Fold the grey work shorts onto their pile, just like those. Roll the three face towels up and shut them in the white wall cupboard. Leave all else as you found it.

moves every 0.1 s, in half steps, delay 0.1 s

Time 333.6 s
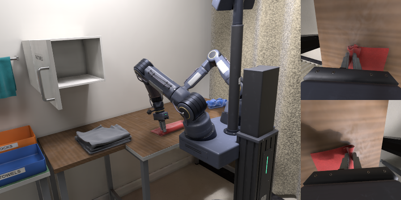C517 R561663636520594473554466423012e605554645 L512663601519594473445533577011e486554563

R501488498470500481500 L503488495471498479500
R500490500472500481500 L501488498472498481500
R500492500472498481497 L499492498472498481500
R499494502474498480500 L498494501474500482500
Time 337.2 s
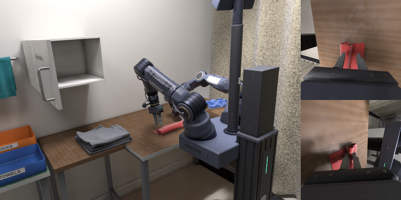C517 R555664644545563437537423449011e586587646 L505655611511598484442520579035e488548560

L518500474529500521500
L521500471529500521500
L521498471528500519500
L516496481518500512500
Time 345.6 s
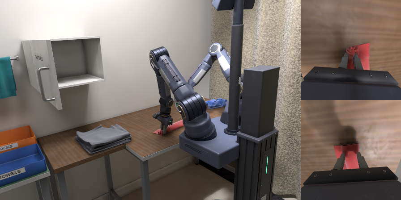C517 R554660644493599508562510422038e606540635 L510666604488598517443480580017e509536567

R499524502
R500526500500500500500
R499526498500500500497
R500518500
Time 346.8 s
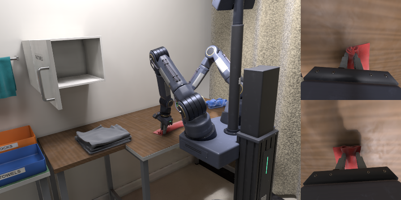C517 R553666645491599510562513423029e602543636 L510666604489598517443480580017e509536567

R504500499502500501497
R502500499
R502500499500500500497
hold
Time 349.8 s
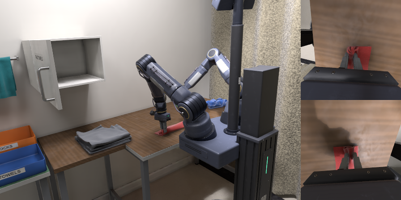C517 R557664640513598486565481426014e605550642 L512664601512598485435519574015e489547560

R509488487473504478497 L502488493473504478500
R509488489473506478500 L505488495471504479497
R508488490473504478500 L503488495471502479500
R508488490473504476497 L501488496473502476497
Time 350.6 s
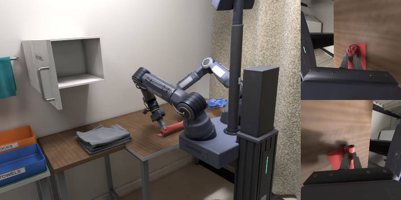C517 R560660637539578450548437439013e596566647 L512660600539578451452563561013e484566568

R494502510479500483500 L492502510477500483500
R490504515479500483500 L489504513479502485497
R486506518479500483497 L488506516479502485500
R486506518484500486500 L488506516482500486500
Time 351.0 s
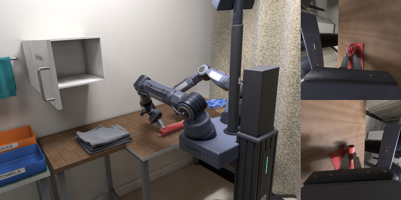C517 R557660640548564439539423450013e589580647 L510661603547564439461577550013e485578574

R488508518 L488508516490500494500
R490510517502500501500 L488510516501500502500
R488512516507500504500 L486512516506500507500
R488512516507500504500 L488512516508500506500
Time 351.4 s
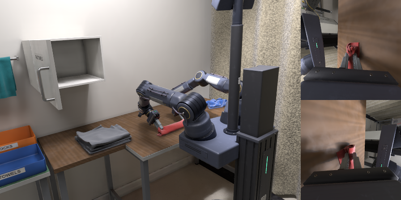C517 R555663644548562438538421451013e584586645 L507663607548562438461579548013e488585577

R492508510 L492508510
R499502502503500503500
L499500498
hold
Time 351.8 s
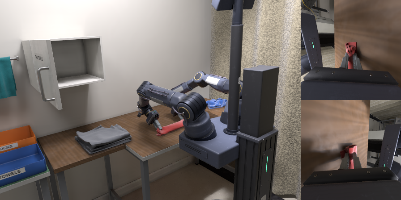C517 R553664645547564440539423449013e584587645 L506664609547564439460577550013e488585578

L499500498500500500521
hold
hold
R502498499
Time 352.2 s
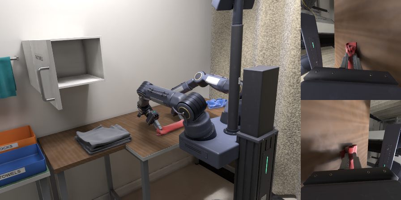C517 R553664645547564440539423449013e584587645 L506664609548564439461577550021e488585578

hold
hold
hold
L505492495
L506490492
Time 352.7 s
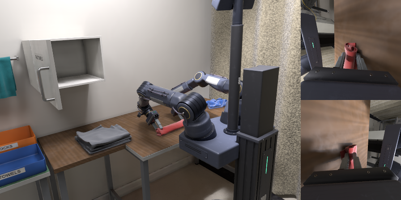C517 R553664645547564440539423449013e584587645 L506664608547564439461577550034e488585578

L505492495
L503496497
hold
L500498500502500501500
L491494513508500506500
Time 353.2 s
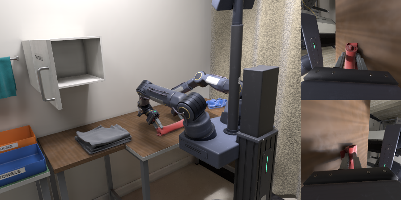C517 R553664645547564440539423449013e584587645 L507663608547564439460577550034e488583577

L482488524513500511500
L483482523521500515500
L491480513524500518500
L499474502526500520500
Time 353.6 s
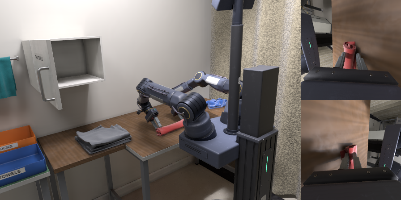C517 R553664645547564440539423449013e584587645 L504660612542574447454567558034e487575575

L500468500529500521500
L503468495529500521500e492424456
L504472493529500523506e496428455
L506484492529500521500
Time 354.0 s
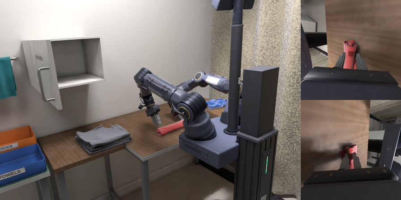C517 R553664645547564440539423449013e584587645 L504655612529588463446547569034e486559566

L508494492529500521500
L509502489527500522500
L510502485529500523500
L514500482529500523500
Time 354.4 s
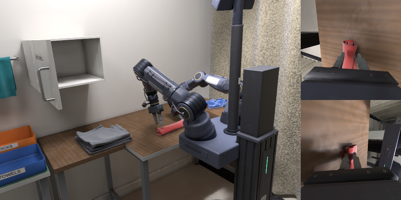C517 R553664645547564440539423449013e584587645 L505654610514597482440523576040e488547559

L515500479529500521500
L517500479529500521500
L517500477526500520500
L514498484518500512500
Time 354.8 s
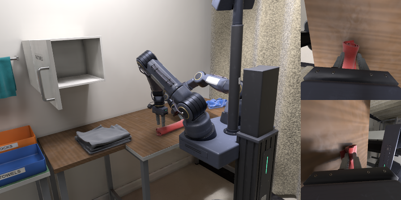C517 R553664645547564440539423449013e584587645 L508655606498600502438497579040e496536555

hold
L499500498501500502500
hold
hold
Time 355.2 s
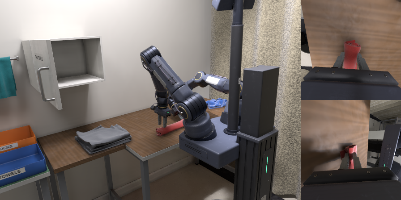C517 R553664645547564440539423449013e584587645 L509655605494600507438491578040e498534555

L508508498502502501500
L512516499505502505500
L514522498508504506500
L512520499508504506500
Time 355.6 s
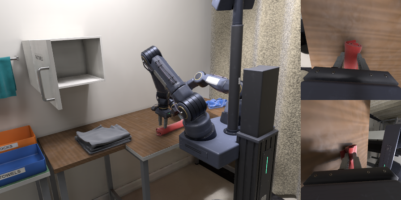C517 R553664645547564440539423449013e584587645 L511657605492599510440488579040e501534558

L508520498505502505500
L504522499
L499524498502500501500
L500524500
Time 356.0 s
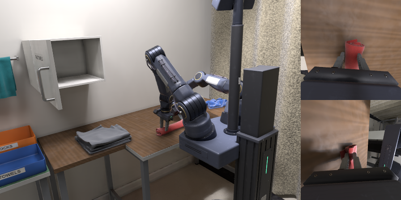C517 R553664645547564440539423449013e584587645 L512662605490599513441484579040e504535562

L500524500
L500522500
L499514498
L499508498500500500497
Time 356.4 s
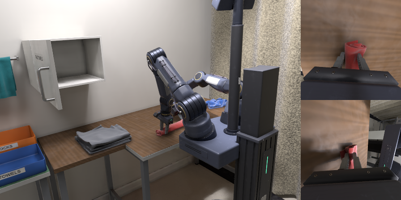C517 R553664645547564440539423449013e584587645 L511666605489598514441483579040e506537566

hold
L501504498
L501502496500500500497
L501502496500500500497
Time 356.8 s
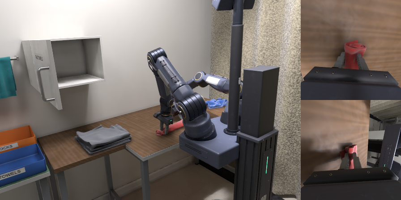C517 R553664645547564440539423449013e584587645 L511666605489598514441482579037e506537566

hold
L503502495500500500497
hold
L503502495500500500497
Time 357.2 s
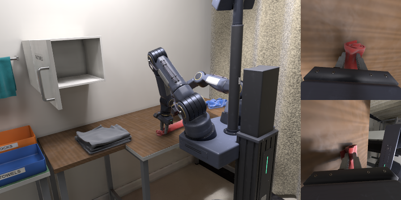C517 R553664645547564440539423449013e584587645 L511666605489598516442481579033e507537566

L501502496500500500500
L501502496500500500497
hold
L501502496498500501497
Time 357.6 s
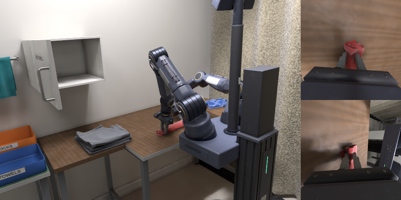C517 R553664645547564440539423449013e584587645 L511666605488598516442480579028e508536566

hold
L501504496500500500497
hold
L503504495498500499497
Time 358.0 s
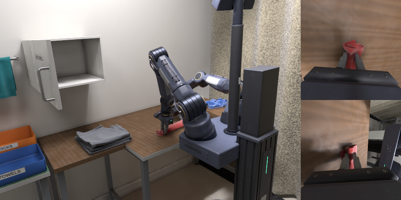C517 R553664645547564440539423449013e584587645 L511666605488598517442480579025e508536567

hold
L501504496500500500497
L501504496500500500500
L501502496498500501497
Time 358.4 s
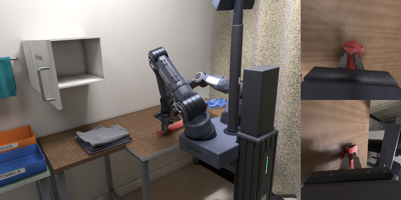C517 R553664645547564440539423449013e584587645 L511666605488598517442480579022e508536567

hold
L499504498500500500497
hold
L501504496500500500497
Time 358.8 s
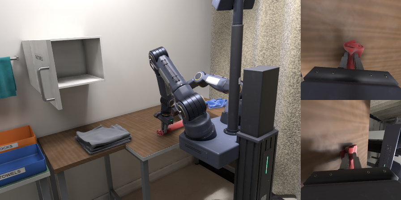C517 R553664645547564440539423449013e584587645 L511666605488598516442480579019e508536566

hold
L499504498498500499497
L499504498
L499504496500500500497
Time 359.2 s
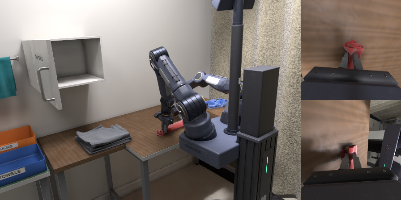C517 R553664645547564440539423449013e584587645 L512666605489598516442480579016e507536566

hold
L499504496498498501497
L499504498
L499504498500500500497
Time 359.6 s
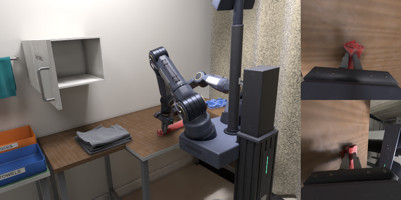C517 R553664645547564440539423449013e584587645 L512666605488598516441480579014e508536566

hold
L499506496500500500497
hold
L499504498498500501497
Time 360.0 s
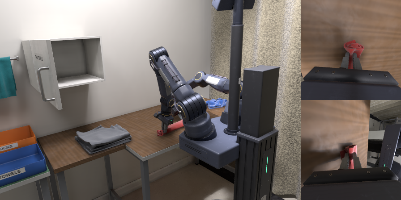C517 R553664645547564440539423449013e584587645 L512666605488598516442480579012e508536566

hold
hold
hold
R501500498500500500521
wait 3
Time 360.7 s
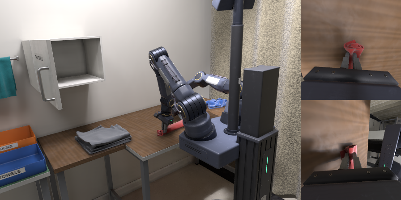C517 R553664645547564439539423449013e584587645 L512666605488598516442480579011e508536566

hold
hold
R500500500
R503496497
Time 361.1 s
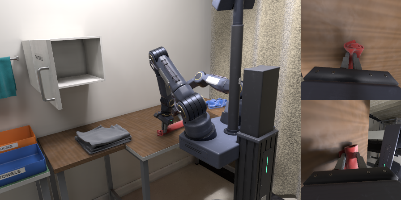C517 R554663645547564439539423450033e584587645 L512666605488598516442480579011e508536566

R504492493
hold
hold
R501498498
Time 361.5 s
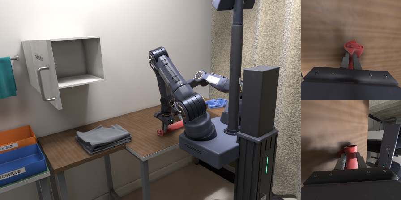C517 R554663645547564440539423449034e585586645 L512666605488598516442480579011e508536566

R500498500
R491494513508500506500
R482490524515500510500
R481482522521500515500
R489480513524500518500
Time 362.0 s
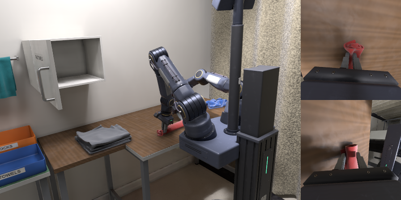C517 R551661648543572445544430443034e585581645 L512666605488598516442480579011e508536566

R495474504526498520500
R499470498526500520500e546422500
R500470494529500521500e549422497
R502474493529500523506
